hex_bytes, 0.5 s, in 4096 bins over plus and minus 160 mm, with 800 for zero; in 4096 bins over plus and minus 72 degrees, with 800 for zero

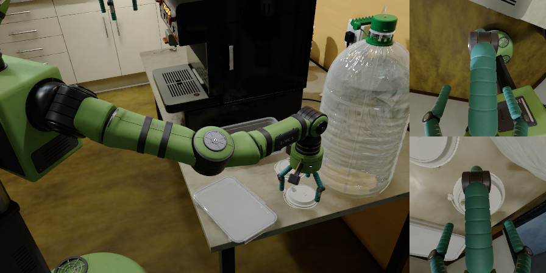R 234 719 731, 0 100 0, 100 0 2, 102. L -285 304 1098, 0 100 0, 88 0 -48, 102. Camera 754, -4 58 81, 100 6 0

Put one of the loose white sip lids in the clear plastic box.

81C82A9458008008000018007FF800800800800000
